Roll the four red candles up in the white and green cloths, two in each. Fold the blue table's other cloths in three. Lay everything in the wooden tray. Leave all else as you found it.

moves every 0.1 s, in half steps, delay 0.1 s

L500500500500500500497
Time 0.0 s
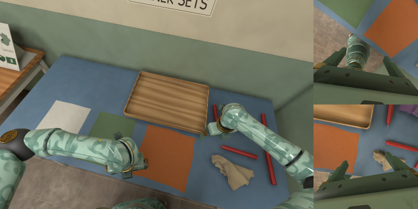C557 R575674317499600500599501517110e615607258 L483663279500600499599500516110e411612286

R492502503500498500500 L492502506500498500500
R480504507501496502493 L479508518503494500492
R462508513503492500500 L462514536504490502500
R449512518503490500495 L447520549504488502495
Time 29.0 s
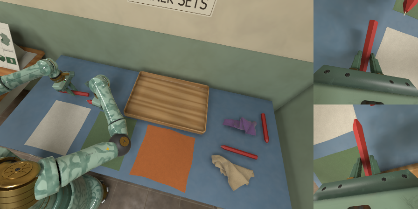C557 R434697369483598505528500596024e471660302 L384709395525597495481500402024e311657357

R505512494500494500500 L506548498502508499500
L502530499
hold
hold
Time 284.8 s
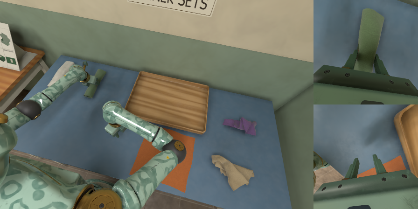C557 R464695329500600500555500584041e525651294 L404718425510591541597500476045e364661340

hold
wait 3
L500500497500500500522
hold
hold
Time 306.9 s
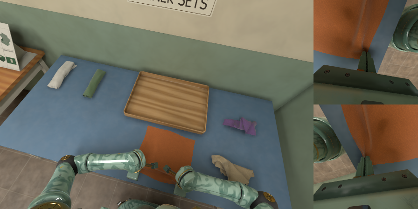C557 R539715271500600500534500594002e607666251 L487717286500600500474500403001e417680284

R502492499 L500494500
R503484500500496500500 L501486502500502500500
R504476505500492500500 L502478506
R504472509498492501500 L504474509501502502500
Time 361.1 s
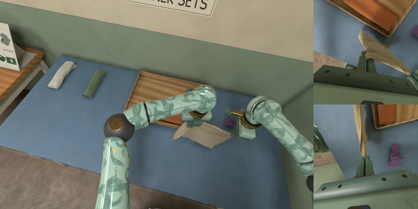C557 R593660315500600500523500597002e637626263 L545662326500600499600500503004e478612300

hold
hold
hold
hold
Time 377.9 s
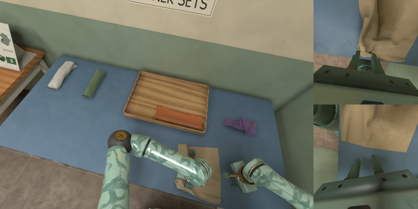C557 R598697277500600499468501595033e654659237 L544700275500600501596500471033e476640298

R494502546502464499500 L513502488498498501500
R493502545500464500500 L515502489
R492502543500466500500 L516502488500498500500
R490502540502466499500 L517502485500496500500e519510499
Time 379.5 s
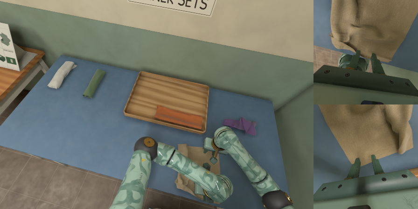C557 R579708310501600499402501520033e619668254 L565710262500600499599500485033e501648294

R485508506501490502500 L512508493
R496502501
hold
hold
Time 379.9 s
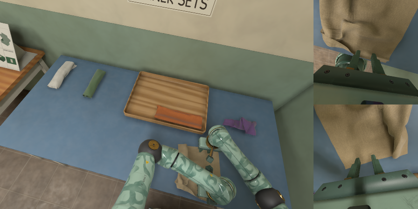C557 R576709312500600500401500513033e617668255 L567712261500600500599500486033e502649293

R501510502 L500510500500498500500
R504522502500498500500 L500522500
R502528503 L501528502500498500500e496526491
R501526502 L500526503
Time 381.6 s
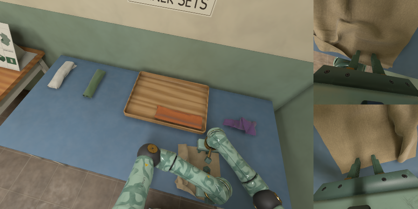C557 R576717313500600500401500512033e615671253 L567719262500600500599500488033e501654291

R502506499500500500497
hold
R502506499499500498496 L500504500500500500494
R502504499
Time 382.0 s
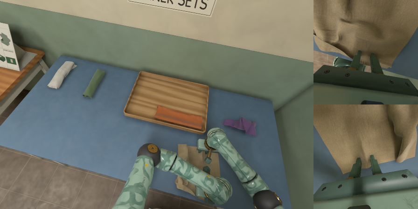C557 R576717313499600501401499512023e615671253 L567719262500600500599500488021e501654291

R502504499499500498497
hold
R502506499500500500496 L500504500500500500495
hold
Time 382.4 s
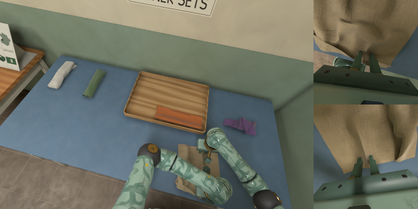C557 R576717313500600501401500512016e615671253 L567719262500600500599500488017e502654291

R502504499499500498496 L500504500500500500494
hold
R502506499500502500497
hold
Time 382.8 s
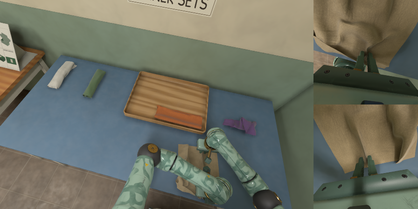C557 R576717313500600501401500512009e615671253 L567719262499600500599500488011e502654291

R502506499499500498497 L500506500500500500497
L500506500500500500504
R502506499499500498504 L499504498
hold
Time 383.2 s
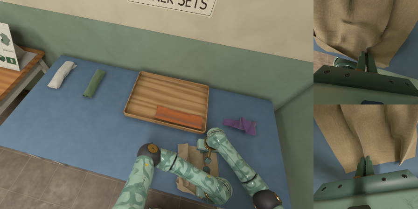C557 R576717313500600501401500512003e615671253 L567719262500600500599500488006e502654291

R500504497498500501497 L500504500500500500490
hold
R502506499 L500506500
hold
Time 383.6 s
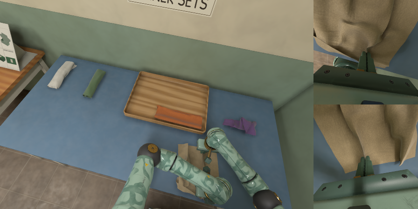C557 R576717313500600500401500512002e615671253 L567719262500600500599500488002e502654291

L500504500
R502504499500500500506
hold
R502506499
hold
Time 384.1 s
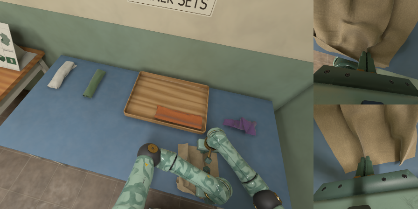C557 R576717313500600501401499512002e616671253 L567719262500600500599500488002e502654291

hold
R500492497499502498500 L500494500500502500500
R502478499499506498500 L498480501502506499500
R503458500499510498500 L497462502502510499500
R502444503499514498500 L492448503500516500500
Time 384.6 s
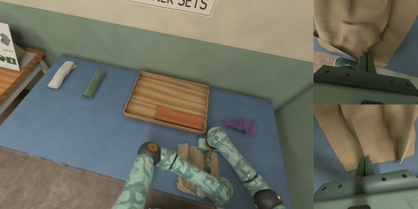C557 R577713313500600500401500516002e616669254 L567715262500600501599500484002e501651292

R508440507500518500500 L486442508500518500500
R510442510500520500500 L481442514500518500500
R513444511500520500500 L476444518500518500500
R515444511500518500500 L471444519500520503500e472466516
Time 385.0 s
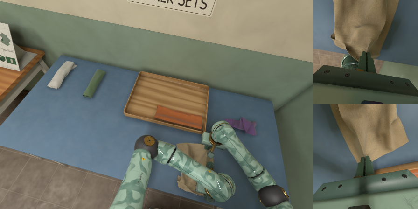C557 R579700315501600500405501530002e619662258 L563702265501600501596499471002e497642296

R516448508500520500500 L471448519500522503500
R515450504500522500500 L473452520501522502500
R516452501501526502500 L473454525502526503500
R516454498502530503500 L472454526504530505500
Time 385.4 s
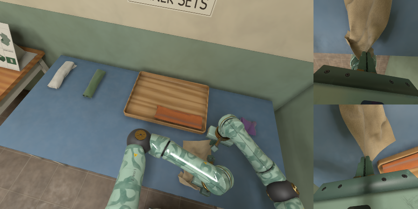C557 R582689316500600501411500545002e624655261 L557692270500600501589501455002e491635299

R519456496504532505500 L470456530504532505500
R519458496504532505500 L469458532504532505500
R520460497504532505500 L470460537504532505500
R520460497502534503500 L470460537504532505500
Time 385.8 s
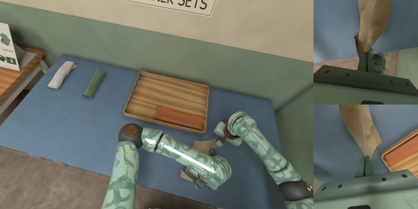C557 R586680315497600504424495565002e632648261 L551682277498600504576504435002e484628300

R520462497502534503500 L471462539504532505500e470484500
R518462497505532504500 L472464540506532505500e470488500
R515464497505532504500 L475466541506532505500
R513466498502532503500 L478466541505534504500
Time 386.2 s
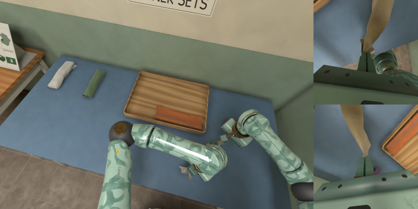C557 R590673314496600507441492580002e636643261 L545676285496600507560508420002e479626300

R510468500505532504500e513482498 L481468541506532505500
R506470501510530503500 L484470542510530503500
R504472499511530502500 L488472541512530503500
R503470498511530502500 L489472543514530502500
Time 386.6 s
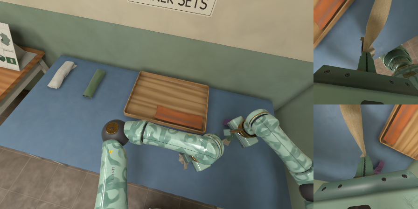C557 R592666314496599514464485592002e641638259 L542668296496599515536515408002e473623300

R504472495511530502500 L489472545514530502500
R502472493513530501500 L490472547511530502500e488512497
R502472493513530501500 L492474546512532503500
R502474493511530502500 L493474548514532502500
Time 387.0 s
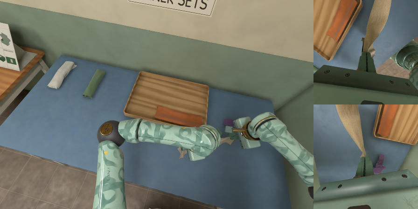C557 R592660313500597524486476596002e644633258 L540662306499597524514524404002e470624299

R501476492511530502500 L496476548514530502500
R500478490511530502500 L499476550513530501500
R500478490514530502500 L499478550513530501500
R500480490511530502500 L501480549514530502500e500534497
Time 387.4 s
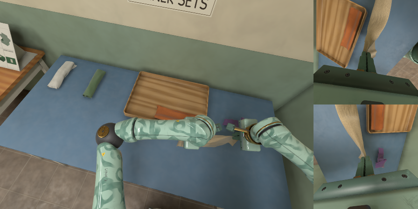C557 R593656311505595532508468594002e647628257 L539658317505595532492532406002e468628299

R500484490508524501500 L501484539511524502500e506534498
R500488493507518500500 L501490529508518501500e506524498
L502494516
R500496497
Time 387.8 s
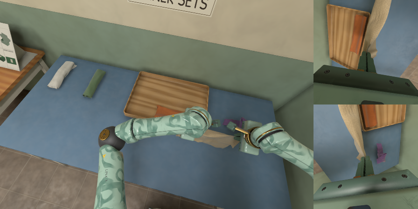C557 R593653310509593536521463590002e647624257 L539655324509593536479537410002e469633298

hold
R499498498501500502500
R499500498
hold
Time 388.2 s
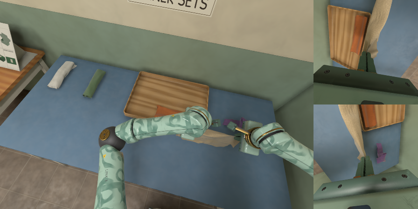C557 R593653310509593536521463590002e647624257 L540655324509593537479538410002e469633298

hold
hold
hold
hold
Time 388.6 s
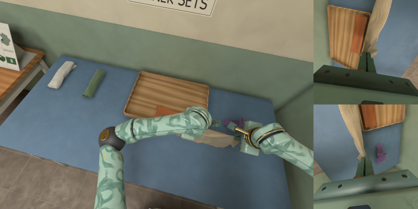C557 R593653310509593536521463590002e648624257 L539655324509593536479537410002e469633298

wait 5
B503503500
B506508500
B510513500
B514517501
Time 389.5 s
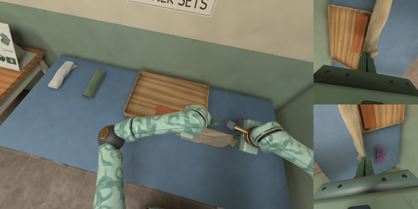C557 R590653313509593536521463590002e645624260 L537655326509593537479538410002e467633301

B517521501
B519525501
B521527501
B522528501
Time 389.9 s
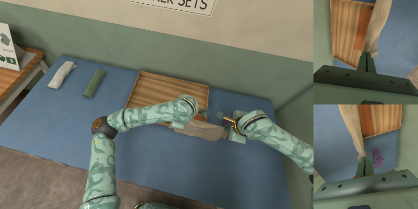C557 R582653323509593536521463590002e637624271 L529655337509593537480538410002e458633311

B522528501
B522528501
B521527501
B520525501
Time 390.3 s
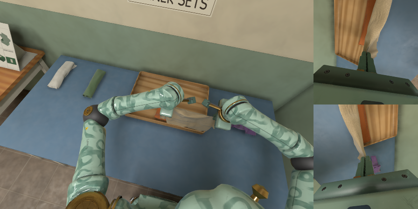C557 R572653335509593536520463591002e627624283 L519655349508593536480537409002e448633323

B517522501
B514518501
B511514500
B508509500
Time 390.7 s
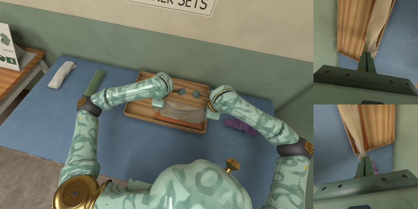C557 R565653344509593536520463591002e621624291 L512655357508593536480537409002e442633331

B504504500
hold
hold
hold
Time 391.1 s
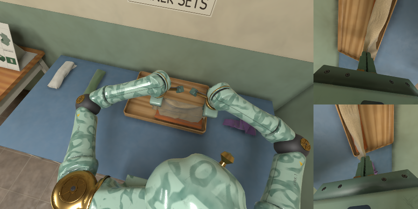C557 R565653345508593536520463591002e620624292 L511655358508593537480538409002e441633332

hold
hold
hold
hold
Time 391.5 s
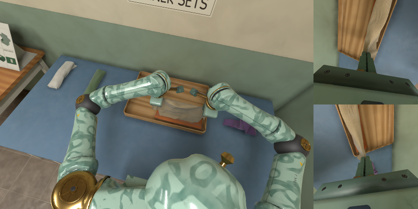C557 R564653345508593536520463591002e620624292 L511655358508593537480537409002e441633332

hold
hold
hold
hold
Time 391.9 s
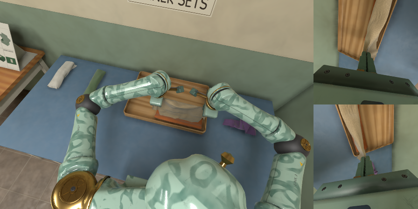C557 R564653345508593536520463591002e620624292 L511655358508593537480537409002e441633332

hold
hold
hold
hold
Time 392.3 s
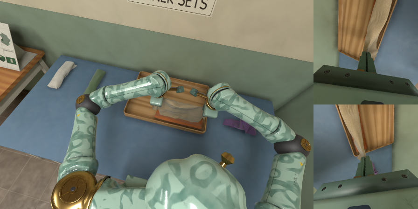C557 R564653345508593536520463591002e620624292 L511655358508593537480537409002e441633332

hold
hold
hold
hold
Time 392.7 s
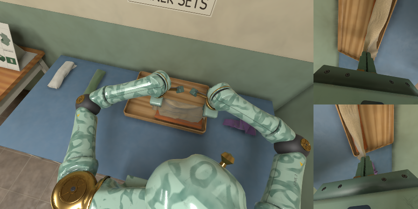C557 R564653345508593536520463591002e620624292 L511655358508593537480537409002e441633332

R505500511 L505498511500496500500
R512500523 L511498525500492500500
R518500539 L517500540503488500500
R521500549503500500500 L521500549504486499500
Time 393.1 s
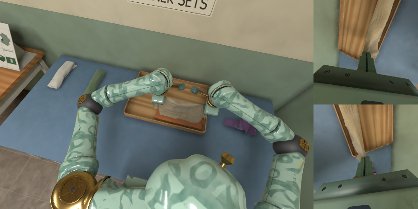C557 R567653350508593536520463591002e619625293 L513655363506593537485538409002e445633333

R523502555504500499500 L522500553504484499500
R525502554 L522500553502484499500e547508503
R523502552 L520500555502482499500
R522504553504502499500 L520502555504482499500
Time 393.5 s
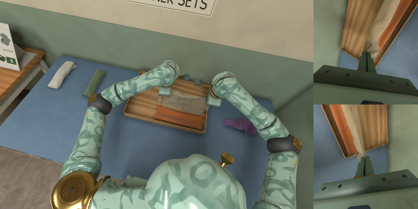C557 R572654361509592537520462590002e616629295 L518656374501592538497538408002e454634333

R519504553 L520502555504484499500
R519504553e474518512 L519502553504484499500
R519504553504500499500 L517504554504482499500
R518508551 L517506554507480500500
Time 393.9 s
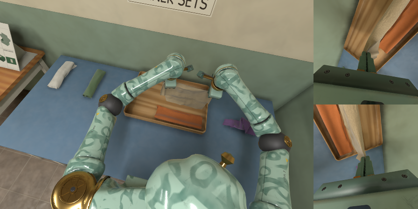C557 R576655373509592539520460589002e610631298 L522657386496592540508540409002e465633333

R518512551506500498500 L516510553507480500500
R516518553506500498500 L516516553506480501500
R515524551506500498500 L515520554506480501500
R516526548 L515522551507480500500
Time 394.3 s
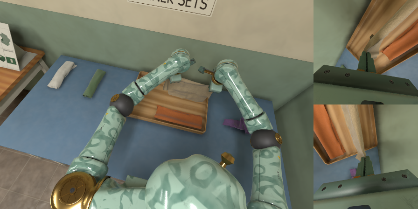C557 R580658384510590542520457588002e606632300 L525661396490591541520542412002e473631332

R511520539504500499500 L511518542506484498500
R506512528504500499500 L508512531504488499500
R503506515504500499500
L501500504503498500500
